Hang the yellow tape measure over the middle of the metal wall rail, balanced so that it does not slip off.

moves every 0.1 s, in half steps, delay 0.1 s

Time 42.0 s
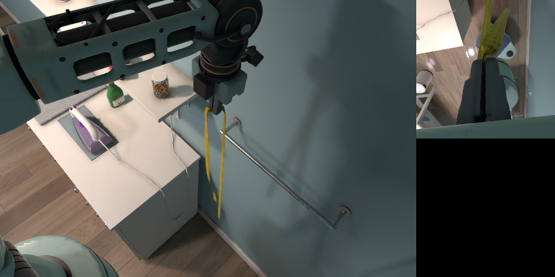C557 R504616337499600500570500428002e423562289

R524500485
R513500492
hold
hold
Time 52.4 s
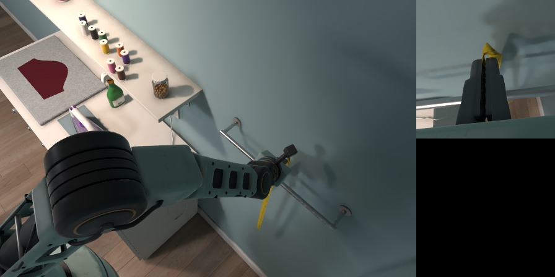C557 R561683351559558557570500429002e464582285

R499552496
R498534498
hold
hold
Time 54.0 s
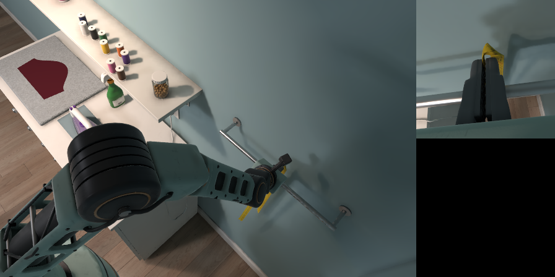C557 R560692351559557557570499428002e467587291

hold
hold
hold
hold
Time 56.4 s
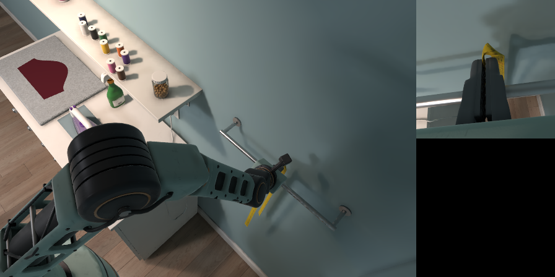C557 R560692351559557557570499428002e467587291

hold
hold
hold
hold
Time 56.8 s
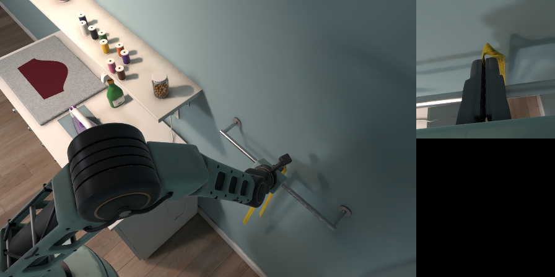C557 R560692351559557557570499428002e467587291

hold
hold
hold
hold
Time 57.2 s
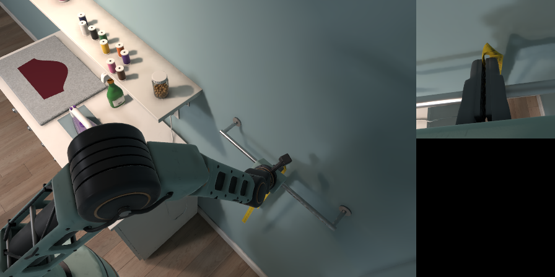C557 R560692351559557557570499428002e467587291

hold
hold
hold
hold
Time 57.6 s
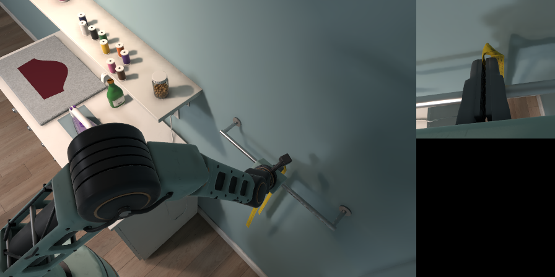C557 R560692351559557557570499428002e467587291

hold
hold
R500500498502500500534
hold
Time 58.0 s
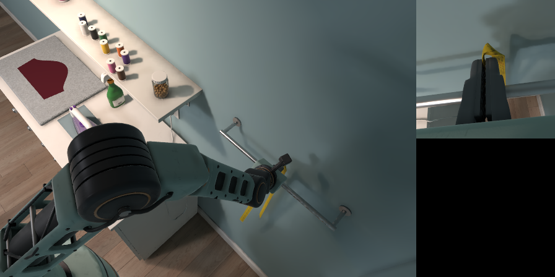C557 R560692351559557557570499428002e467587291

hold
hold
hold
R498498500
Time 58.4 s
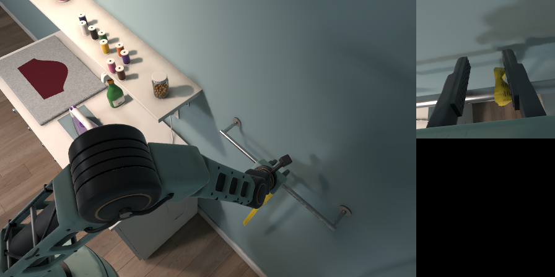C557 R561692350559557557570500428036e467587291

hold
R493492495
R486484486
R470470470495500503500
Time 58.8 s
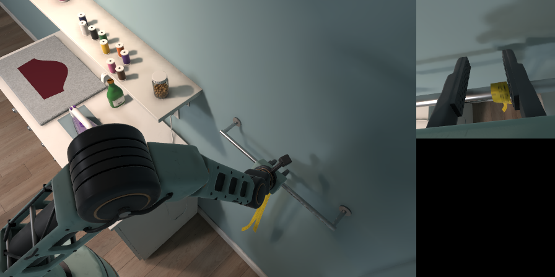C557 R560692350559557557570500428036e467587291

R456458456491500509531e461450448
R450456453488500513500
R453462457488500515500
R463470463488500513500
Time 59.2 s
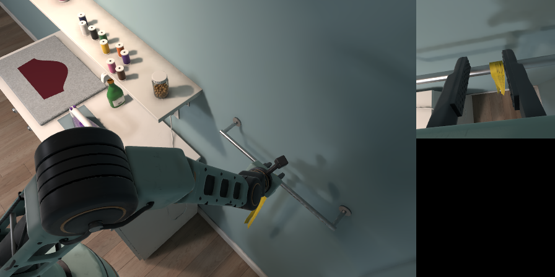C557 R553686343556562555570500428036e461580285

R468472467490500513500
R468472467490500511500
R466470467490500511513e470474456
R466468467488500511500
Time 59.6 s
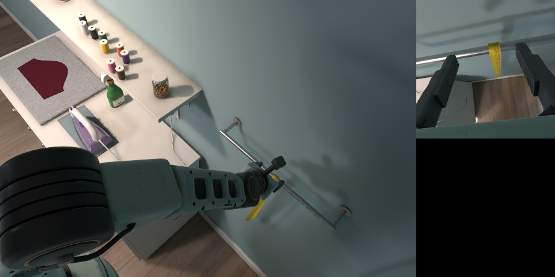C557 R547681338552569551570501428071e457575275

R464470467488500513500
R462470465488500513500
R462472465488500513500
R468474465490500511500
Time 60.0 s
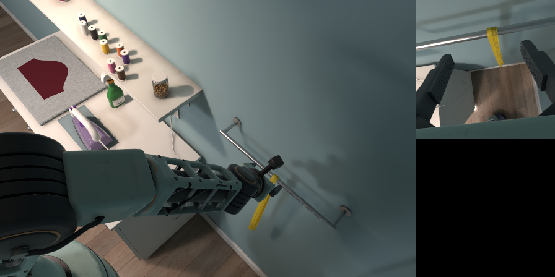C557 R542676333547575546570500428080e448570276

R479482477
hold
hold
hold
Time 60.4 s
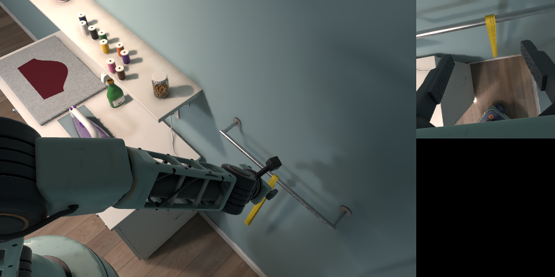C557 R538673329544578544570501428080e442567278

hold
hold
hold
hold
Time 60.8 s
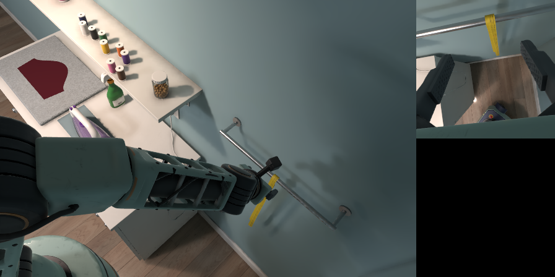C557 R538673329544579544570501428080e442567279

hold
hold
hold
hold
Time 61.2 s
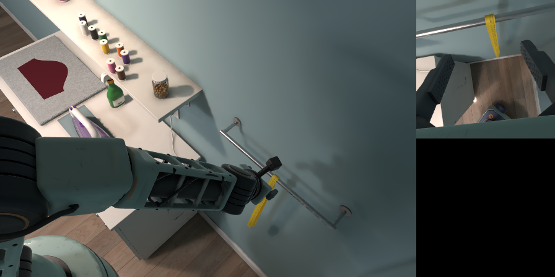C557 R538673329544579544570501428080e442567279

hold
hold
hold
hold
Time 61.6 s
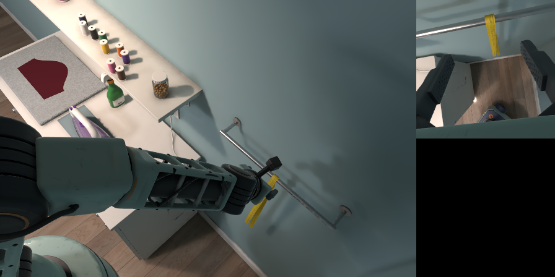C557 R538673329544579544570501428080e442567279

hold
hold
hold
hold
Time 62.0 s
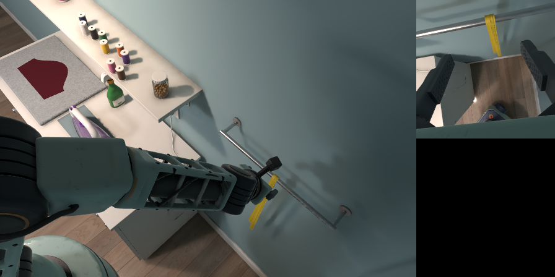C557 R538673329544579544570501428080e442567279

hold
hold
hold
hold
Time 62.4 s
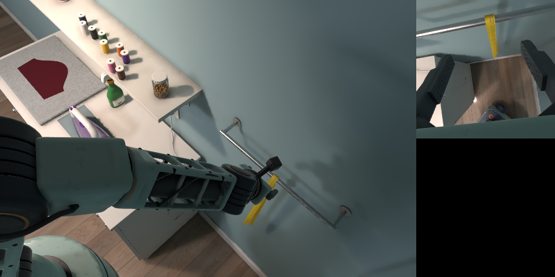C557 R538673329544579544570501428080e442567279

done
